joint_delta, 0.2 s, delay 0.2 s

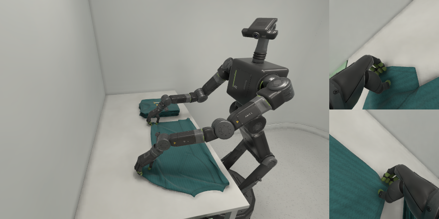R joints 27 23 -19 74 21 -58 12, 567 -282 15, 0 0 -100, 100 0 0, 28, tips 15 27 123, 21 68 125, 4 71 125, -12 68 122, -27 70 109. L joints 53 3 -27 29 15 -42 15, 678 170 16, 1 -1 -100, -100 0 -1, 33, tips 16 -25 123, 21 -72 125, 4 -74 124, -12 -71 122, -28 -73 109. Torso joints 391. Base. Camera 704 867 784, -17 -86 -48, -98 19 0

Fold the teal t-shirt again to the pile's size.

R497500500499498505501477t501516497i500491499m500494499r500495500l500495500 L500499500494503499497483t500490499i500508499m500505500r500506500l501506500 B500500500
